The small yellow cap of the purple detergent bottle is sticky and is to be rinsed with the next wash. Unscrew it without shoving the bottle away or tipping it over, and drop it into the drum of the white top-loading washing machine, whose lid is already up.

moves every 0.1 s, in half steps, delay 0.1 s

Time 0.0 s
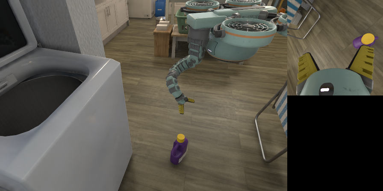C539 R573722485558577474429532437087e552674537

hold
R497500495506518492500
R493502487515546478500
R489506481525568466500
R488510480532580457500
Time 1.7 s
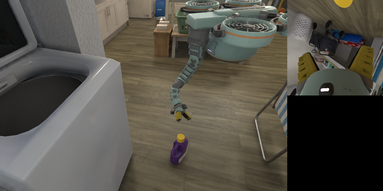C539 R564735464529544415578540547087e569692538

R487530472510580426500
R486532473507580427500
R484534475507580431500
R484532475504580437500
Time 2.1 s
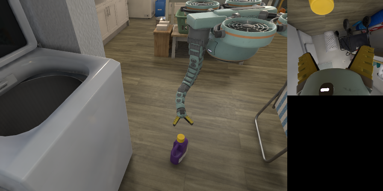C539 R562742458500543410599486494087e580696534

R486532476503582441500
R486532479505582443500
R487530482505580445500
R488528483508580448500
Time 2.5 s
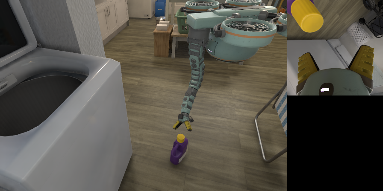C539 R560749453470553421564450442087e591696524

R488524483511578448500
R493518484512574446500e510472421
R493514489514572444500
R495510496515572443500
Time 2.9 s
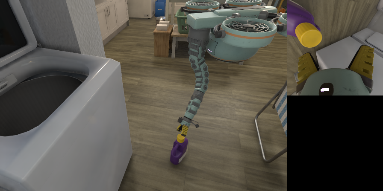C539 R558754449457574448501443418087e597691507

R499508502514570444500
R500502503515570446500
R502500510516572448500
R505500517515572453500
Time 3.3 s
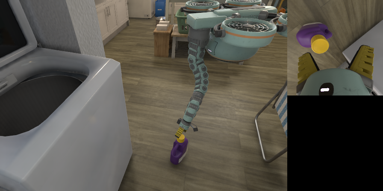C539 R558755450472593477439464429087e592685492

R507502523514570457500
R512502527514568463500
R510500523512556472500
R505500517508542483500
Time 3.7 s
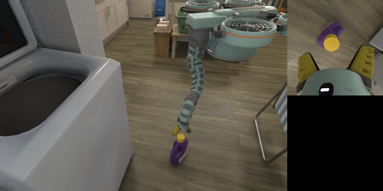C539 R560755454494600496406493467087e583681485

R502502510505524491500
hold
R499502502501502498500
hold
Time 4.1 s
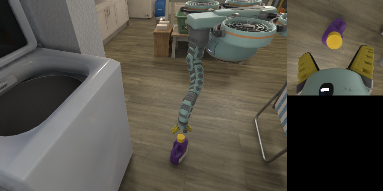C539 R561755456500600500402500482087e579680485

hold
R502506501
R502518501e502518501
R500530500e503532500
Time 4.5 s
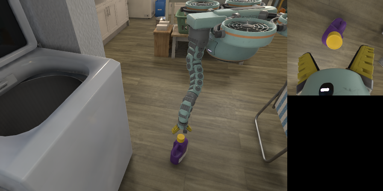C539 R561756456500600500402500482087e579680485

R500532500e504534498
R500520500e503520500
hold
R498500499
